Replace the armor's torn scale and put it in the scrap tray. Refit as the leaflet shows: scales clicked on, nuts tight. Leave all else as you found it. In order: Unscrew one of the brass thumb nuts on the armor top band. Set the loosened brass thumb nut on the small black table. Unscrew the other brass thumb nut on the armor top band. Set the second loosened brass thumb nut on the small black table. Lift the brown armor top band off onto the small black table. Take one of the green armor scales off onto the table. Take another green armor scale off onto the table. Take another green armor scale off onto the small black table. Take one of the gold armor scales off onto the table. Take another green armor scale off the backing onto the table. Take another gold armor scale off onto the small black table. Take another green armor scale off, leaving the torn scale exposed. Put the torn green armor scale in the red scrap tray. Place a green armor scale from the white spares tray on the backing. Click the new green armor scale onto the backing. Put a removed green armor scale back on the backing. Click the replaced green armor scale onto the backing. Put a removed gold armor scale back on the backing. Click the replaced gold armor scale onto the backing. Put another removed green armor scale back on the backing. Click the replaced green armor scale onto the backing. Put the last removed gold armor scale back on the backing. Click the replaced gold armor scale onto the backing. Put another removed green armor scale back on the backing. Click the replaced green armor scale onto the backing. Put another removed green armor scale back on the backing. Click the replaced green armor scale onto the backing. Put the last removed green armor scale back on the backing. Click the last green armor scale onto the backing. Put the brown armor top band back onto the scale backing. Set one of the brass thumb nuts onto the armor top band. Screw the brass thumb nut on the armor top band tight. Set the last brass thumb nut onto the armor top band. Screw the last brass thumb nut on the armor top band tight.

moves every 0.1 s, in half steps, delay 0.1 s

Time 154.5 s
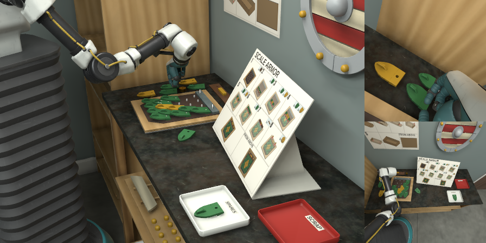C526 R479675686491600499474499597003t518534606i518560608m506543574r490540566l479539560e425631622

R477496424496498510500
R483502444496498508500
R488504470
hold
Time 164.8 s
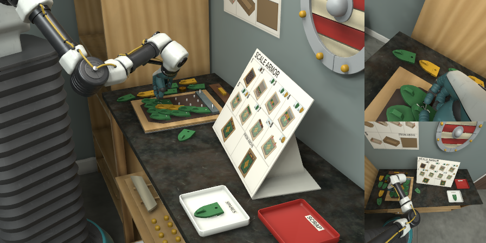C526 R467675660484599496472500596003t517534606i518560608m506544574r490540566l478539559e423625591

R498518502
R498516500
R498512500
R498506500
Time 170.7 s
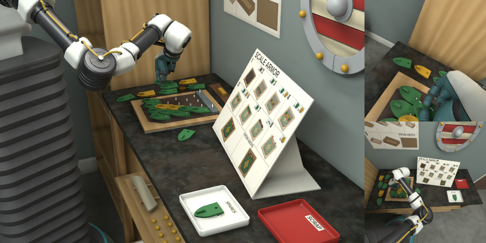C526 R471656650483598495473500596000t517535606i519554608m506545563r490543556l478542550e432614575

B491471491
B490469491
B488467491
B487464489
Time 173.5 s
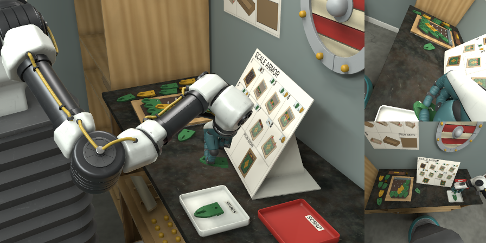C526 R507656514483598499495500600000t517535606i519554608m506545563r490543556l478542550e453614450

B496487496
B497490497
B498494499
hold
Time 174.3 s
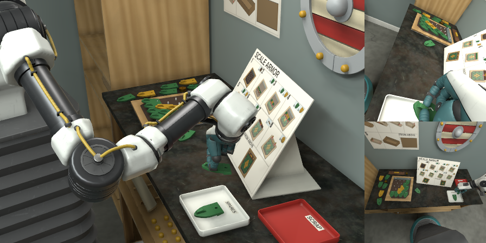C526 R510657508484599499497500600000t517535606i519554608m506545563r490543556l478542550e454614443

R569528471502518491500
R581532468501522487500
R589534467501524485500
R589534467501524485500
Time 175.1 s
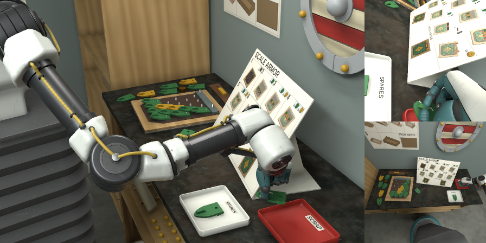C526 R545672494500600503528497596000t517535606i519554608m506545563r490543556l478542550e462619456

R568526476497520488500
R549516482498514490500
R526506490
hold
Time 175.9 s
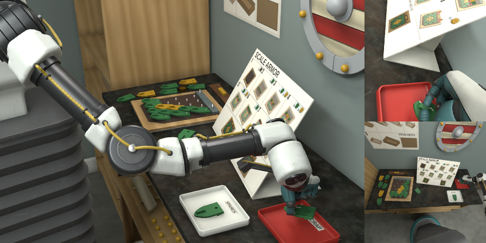C526 R556676489507600501537496593000t517535606i519554608m506545563r490543556l478542550e467618464

R496494499
Rt501505498
hold
hold
R496518501
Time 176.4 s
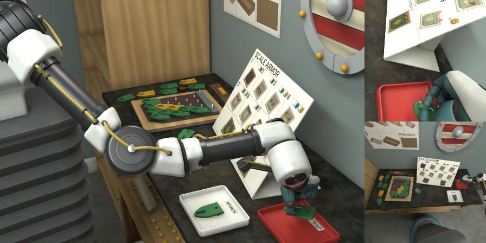C526 R556676489507600501537496593000t518535606i519554608m506545563r490543556l478542550e467618464

R494538501
R495544503
R496532501t501504498i501495497
R496516501t500501499i500498499
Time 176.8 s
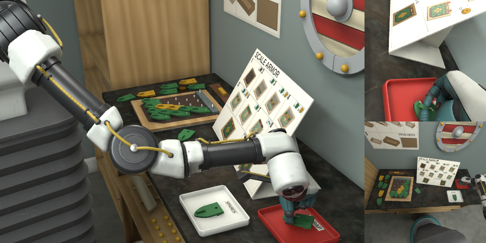C526 R556683489507600502537496593000t518535606i519554608m506545563r490543556l478542550e468618467

Rt500499500i500501500
Rt500497500i500503500
hold
hold
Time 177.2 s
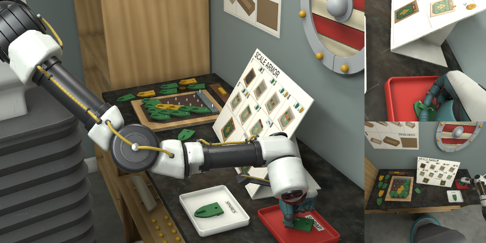C526 R556685489507600502537496593002t518533606i519556608m506545563r490543556l478542550e468619468

hold
hold
R484482504499494496500
R467470508496488493500
R439468512494476485500t500502500i499503500m500499504r500498503l501499503
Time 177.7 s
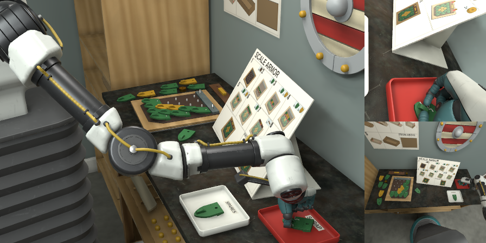C526 R553683490509600500534496594004t518532606i519557608m506545563r490543556l478542550e465620463

R418472518495468481500m500499506r500497504l500499503
R400480522497460478500m500500507r500498506l501498506
R391488526498456476500m500500506l500499503
R387494525500452473500m500500505
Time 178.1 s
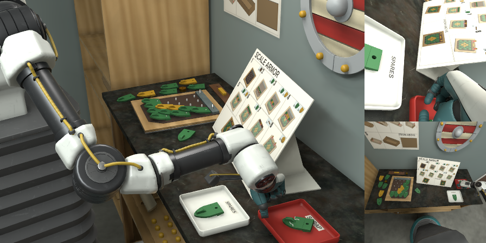C526 R535679494525597501508497600003t518534606i518560608m507544570r490540562l478540556e449620445

R385494525504450472500m500499504r500500502l500500502
R389496524506452474500m500500502r500500502
R393500524506454474500m500500501
R410504519507462478500r500500502l501500502
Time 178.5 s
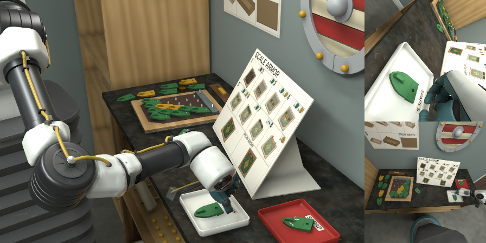C526 R513678499540590515474496596003t518534606i518560608m507543574r490540564l478540557e440606428

R429508515506470484500r500500502
R461508509504482491500
R485504506
hold
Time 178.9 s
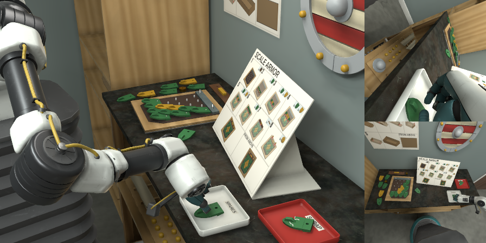C526 R503679501545586524460496591003t518534606i518560608m507543574r490540566l479540559e439601424

hold
hold
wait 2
R501500504
hold
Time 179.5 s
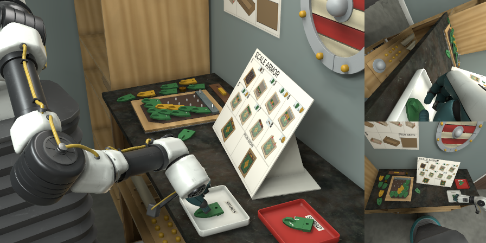C526 R503680501545586524460496591003t518534606i518560608m507543574r490541566l479540559e439601424

R501500504
hold
hold
R500506502502504501500
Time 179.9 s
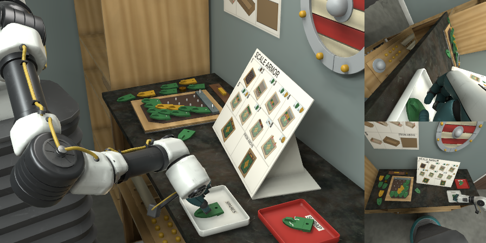C526 R504680501545586524460496591003t518534606i518560608m507543574r490541566l479540559e438602425

R500514502502508501500
R501516504502508501500
R499514504
R499512504
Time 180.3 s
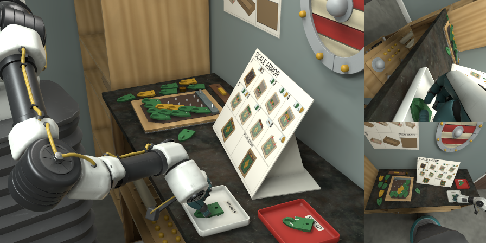C526 R504683501545586523464494593003t518534606i518560608m507543574r490541566l479540559e436607426

R500508502
hold
R499502502t500500501
Rt500504501i500495500
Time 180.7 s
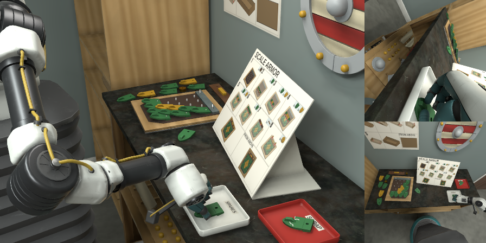C526 R504684501545586523464494593002t517534606i518560608m507543574r490541566l479540559e435608427

hold
Ri501495500
Rt501497500i501495500
Rt501499499i500499499
Rt501502498i500497498m500500498r500500498l500500499
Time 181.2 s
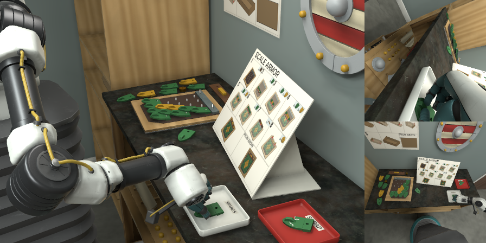C526 R504684501545586523464494593000t517535606i519556608m507543574r490541566l479540559e435609427

Rt501506497i501496497m500500497r500500497l500500497
Ri501496498m500500497l501500497
Rt501506498i501495498m500500497r500500497
Rm500500497r500500497l501501498
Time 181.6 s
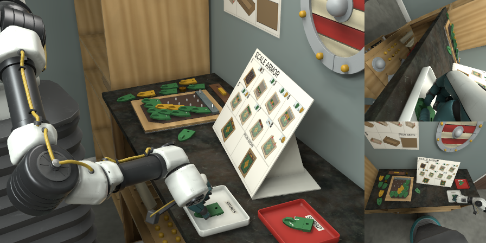C526 R504685501545586523464494593000t517536605i519556607m507543571r490540563l479540556e435609427

R500498502t501505498m500500497l500500498
R500498502m500500497r500500497l500500498
R500496502t501505498m500500497l500500498
R499494502
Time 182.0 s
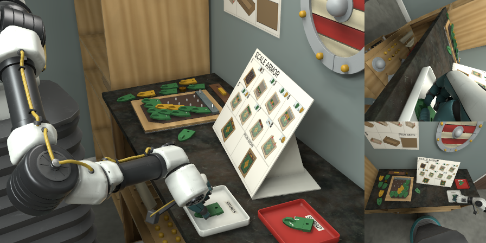C526 R504684501545586523464494593000t517537605i519555607m507544567r490540560l479540554e435609427

R499490502m500500497r500501497l500501498
R499484502t500502499i500498499m500501498r500501498
R500478502m500501499r500502499
R501470504m500500501r500501501l500500501
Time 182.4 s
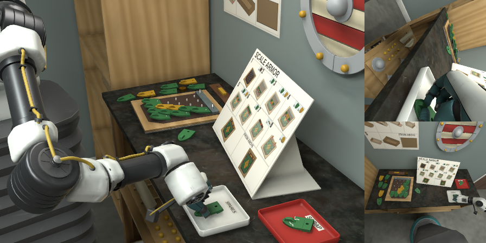C526 R504682501545586523464494593000t517537605i519555607m507544564r490541557l478541552e437604425

R499464504m500500502
R499464502m500500502r500500501l501500502
R499470504
R501482504
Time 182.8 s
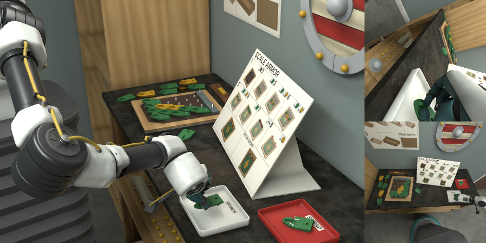C526 R504676501545586523464494593000t517537605i519555607m507544566r490542558l479541553e443592422

hold
hold
hold
R500480516500496502500
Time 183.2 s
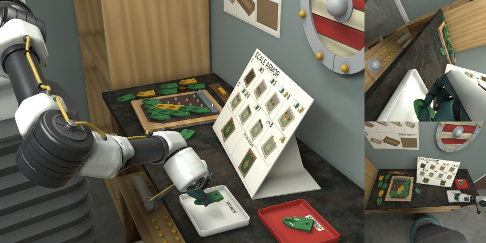C526 R504675501545586523464494593000t517537605i519555607m507544566r490542559l479541554e444591422

R501464531499496502500
R506458542494500501500
R509464545490506500500
R514466548487510499500m500500501r500500501
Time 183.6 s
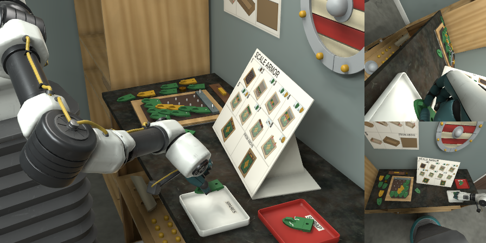C526 R505669506543587522463496593000t517537605i519555607m507544566r490542559l479541554e445591423

R512466549485518499500
R510466549487530499500
R506466550489542498500r500500499
R504466544494552501500t501503499i501497499m500500499l500500499
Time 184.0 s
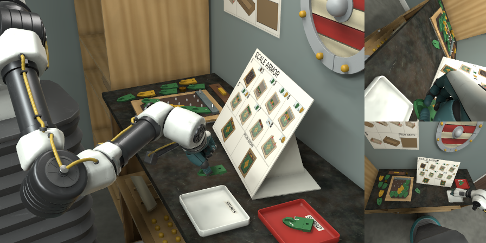C526 R507662516546589504482505598000t517537605i519555607m507544567r490542559l479541554e435621437

R501468541497558507500m500500498r500500498
R504472534502556510500l500500499
R505476530507556513500t500504498i500496498m500501498r499501498l500501498
R508476527509556512500
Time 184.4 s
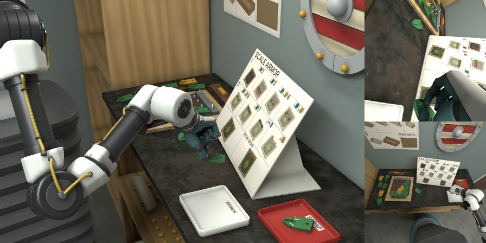C526 R508656523538592489522503598000t517537606i519555607m507544565r490542558l478541552e427640462

R508474525510556514500t501505497i501495497m500501498
R508472525510554514500r500501499
R506472525510552514500t501506498
R502482518506534509500
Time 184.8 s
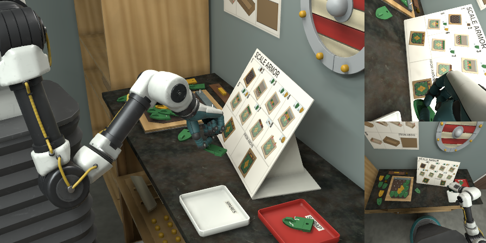C526 R509652527525596484553500585000t518537605i519555607m507545563r490543556l478542551e426645480

R500490508503514503500
Rt500504498i500495498
Rt500502499i500497499
Ri500498499m500499502r500499501l500499501
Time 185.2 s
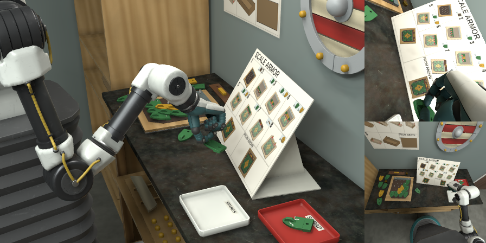C526 R509650528520597484562500578000t517537606i519555608m507545563r490543556l478542551e426646488

Rm500499503r500499502
R499498504l501499502
Rm500500502r500499502 B501503501
B503510503
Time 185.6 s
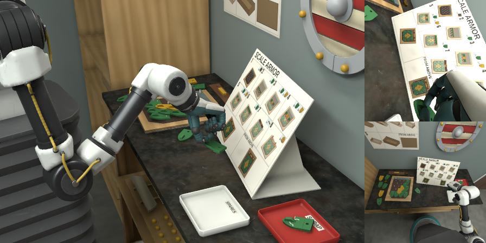C526 R509650528520597484562500579000t517537606i519555608m507544566r490542558l479541553e426646489

B506518505
B509526507
B512534509
R500498508498500500500 B515541511
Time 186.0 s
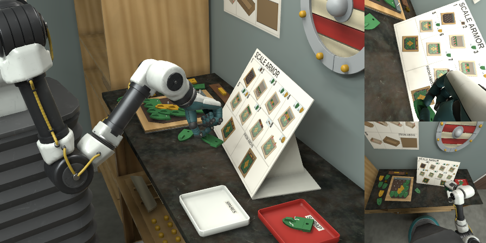C526 R506650541521597485560499580000t517537606i519555608m507545566r490541559l479541553e424646502

B517548513
B519554514
B520559516
B521562517
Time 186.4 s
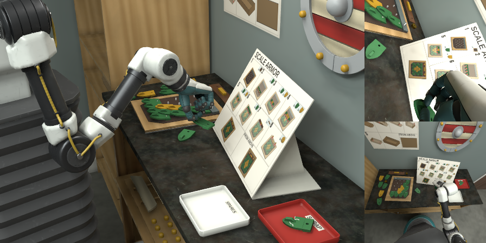C526 R502650565521597485557500582000t517537606i519555608m507545566r490541559l479541553e422646519

B522566518
B523569518
B524570519
B524571519
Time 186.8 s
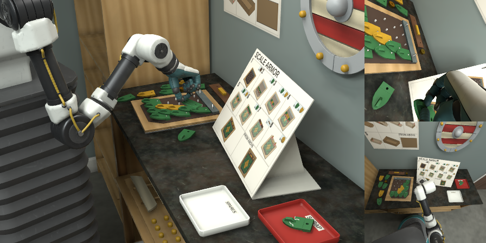C526 R494650599522597486553500585000t517537606i519555608m507545566r490541559l479541553e416646548

B523569519
B523569519
B523566518
B521561516
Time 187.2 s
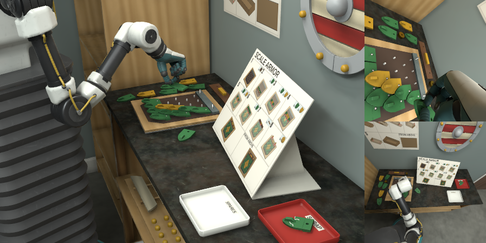C526 R481650639523597487548500588000t517537606i519555608m507545566r490541559l479541553e407646586

B519557515
B518552514
B516546513
B514541511
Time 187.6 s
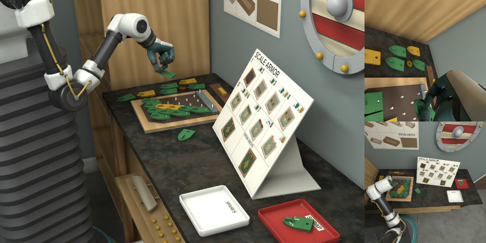C526 R472650666523597488544500590000t517537606i519555608m507545566r490541559l479541553e400646610

B511533509
B509525507
B506517505
B503509502
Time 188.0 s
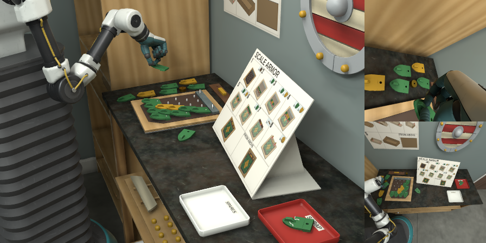C526 R466650680524597489542501591000t517537606i519555608m507545566r490541559l479541553e395646622

hold
hold
hold
hold
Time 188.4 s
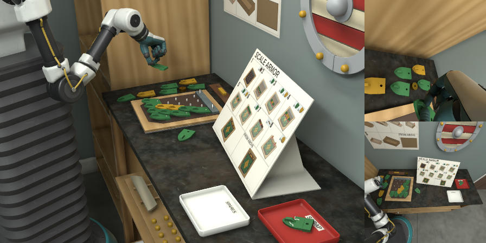C526 R466650679523597489542500591000t517537606i519555608m507545566r490541559l479541553e395646622

hold
hold
hold
hold
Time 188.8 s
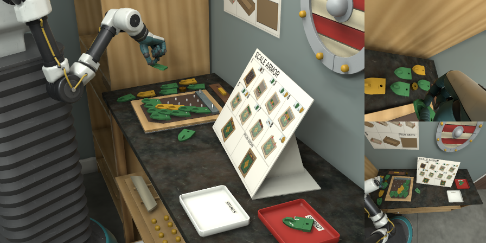C526 R466650680523597489542500591000t517537606i519555608m507545566r490541559l479541553e394646623

R500500498500496500500
R502512482502480498500
R504528466504464498500
R502540452506454498500i501497498
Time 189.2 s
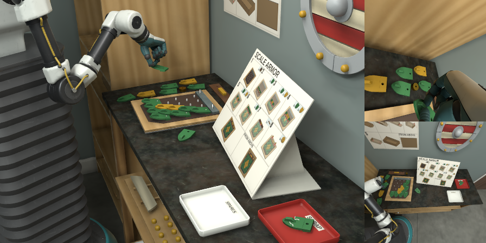C526 R467652678525596492534499594000t517537606i519555608m507545566r490541559l479541553e397645617

R502546452508452500500i501496498
R500552452508450500500t501503499m500500499r500501499l500500499
R502560454508446502500t501504498i500495497m500500498r500501498l500501499
R504566452508446502500t501505498i500494497m500500497l500501498
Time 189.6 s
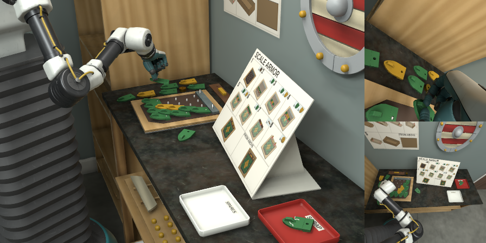C526 R467662668526596505500495600000t517537606i519555608m507545566r490542559l478541553e409629581

R508558462508460502500r500501498
R506546476506476500500
R502528492502488500500i501495497
R498514500t501503499i501497498
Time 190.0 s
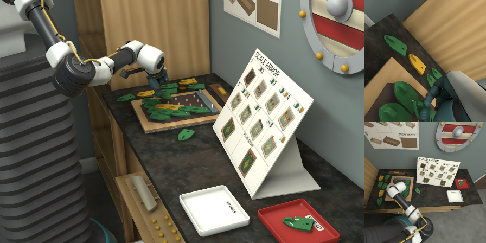C526 R469674661523596515475491596000t517537606i519554608m507545563r490543556l478542551e416616570

R498502502t500502499i500498498m500500501r500499501l500500501
Ri500498499m500500502r500499502l501499502
Rm500500503
hold
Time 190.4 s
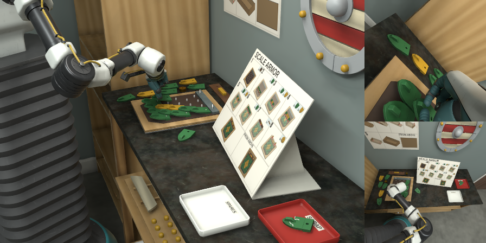C526 R468675661523596515474491596000t517536606i519555608m507544565r490542558l478541553e416617571

hold
R500502502496500500500
R500506502494500498500
R498508502494500498500
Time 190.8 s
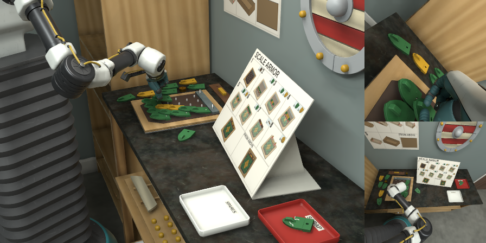C526 R469676661523596513475493596000t517536606i519555608m507544566r490542558l479541553e415618572

R498508502
R498506502
hold
R500502502
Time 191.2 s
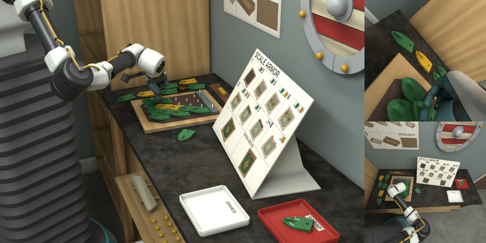C526 R468677661524596512474494597000t517536606i519555608m507544566r490542558l479541553e414620573

hold
R498502502
R498500502
R500502502
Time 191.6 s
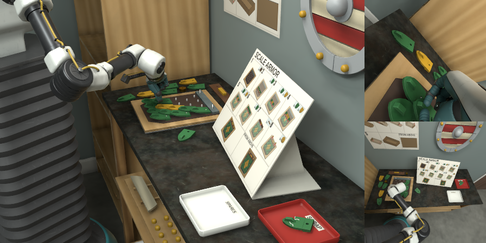C526 R469678661524596512474495597000t517536606i519555608m507544566r490542558l479541553e414621574

hold
R498500502
R496500504
hold
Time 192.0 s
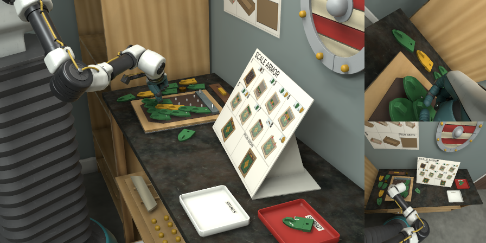C526 R469678661524596512474495597000t517536606i519555608m507544566r490542558l479541553e414621574

R500500502
hold
hold
hold
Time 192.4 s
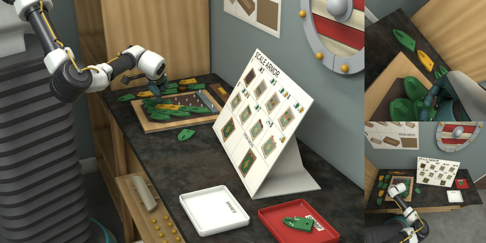C526 R469679661524596512474494597000t517536606i519555608m507544566r490542558l479541553e413622574

Rt500501499i500498499
Rt501500500i500499500
Rt500498500i500502500
Rt500497500i500503500
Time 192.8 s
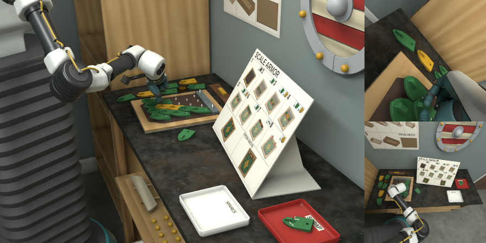C526 R469679661524596512474494597000t517535607i519556608m507544566r490542558l479541553e413622574

hold
Rt500499500i500503500
R498494502t500501500m500499503r500500502l500500502
R498488502
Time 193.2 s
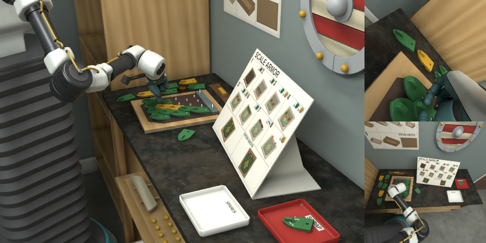C526 R469679661524596512474495597003t517533606i519559608m507544567r490542559l479541553e413622574

R502482502494500498500m500499504l500499502
R510480500484502496500m499500504r500500502l500498503
R522484498476504494500m499500504
R532492496472504492500r500500502l501499503
